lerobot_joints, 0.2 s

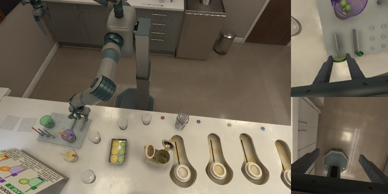R joints 112 12 -90 79 -70 98 -112, 620 2 397, 0 0 -100, 0 -100 0, 128. L joints 31 113 -75 128 76 -38 -70, 275 586 63, 13 -1 -99, 99 -10 13, 42. Torso joints 846. Base. Camera -222 1100 1202, 4 -55 -83, -100 -9 1
{"right_j1.pos": 111.8, "right_j2.pos": 12.2, "right_j3.pos": -90.4, "right_j4.pos": 79.1, "right_j5.pos": -69.8, "right_j6.pos": 97.9, "right_j7.pos": -111.7, "right_grip.pos": 100, "left_j1.pos": 31.1, "left_j2.pos": 112.6, "left_j3.pos": -75.1, "left_j4.pos": 127.8, "left_j5.pos": 75.9, "left_j6.pos": -38.3, "left_j7.pos": -70.2, "left_grip.pos": 33, "t1.pos": 846.3, "forward.pos": 0.0, "left.pos": 0.0, "turn_left.pos": 0.0}

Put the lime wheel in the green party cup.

{"right_j1.pos": 111.7, "right_j2.pos": 12.1, "right_j3.pos": -90.5, "right_j4.pos": 78.9, "right_j5.pos": -69.8, "right_j6.pos": 98.0, "right_j7.pos": -111.9, "right_grip.pos": 100, "left_j1.pos": 31.3, "left_j2.pos": 112.3, "left_j3.pos": -66.4, "left_j4.pos": 125.4, "left_j5.pos": 85.3, "left_j6.pos": -45.6, "left_j7.pos": -75.0, "left_grip.pos": 32, "t1.pos": 846.1, "forward.pos": 0.0, "left.pos": 0.0, "turn_left.pos": 0.0}
